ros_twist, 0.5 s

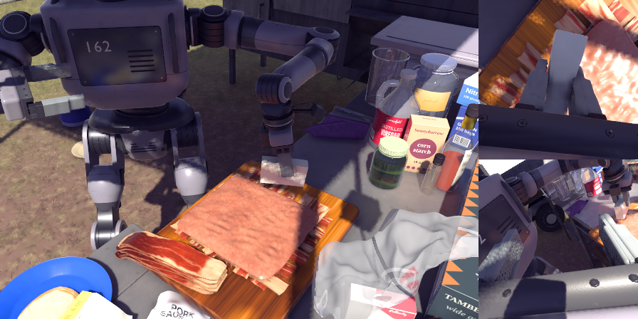R 387 -60 343, -41 91 -7, 89 38 -25, 94. L 412 389 113, 5 20 -98, 98 -19 1, 28. Camera 1123 178 678, -80 11 -59, 13 99 0

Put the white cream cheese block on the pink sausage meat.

right_twist: {linear: {x: 0.000, y: 0.000, z: 0.000}, angular: {x: 0.00, y: 0.00, z: 0.00}}
right_gripper: {position: 0.094}
left_twist: {linear: {x: 0.128, y: -0.149, z: -0.016}, angular: {x: 0.14, y: -0.04, z: -1.00}}
left_gripper: {position: 0.027}
